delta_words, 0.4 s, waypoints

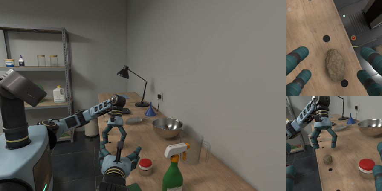R -75 328 528, -4 7 100, 99 15 2, 112, tips 19 -66 131, 19 66 131, -19 66 131, -19 -66 131. L -146 444 808, -5 89 -45, -100 0 10, 68, tips 19 42 131, 19 -42 131, -19 -42 131, -19 42 131. Camera 545, 1 23 97, 100 -2 0

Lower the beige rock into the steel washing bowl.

R away 1 L left 2 down 68 near 4 tipaway 0 open 1i500500500m500500500r500500500
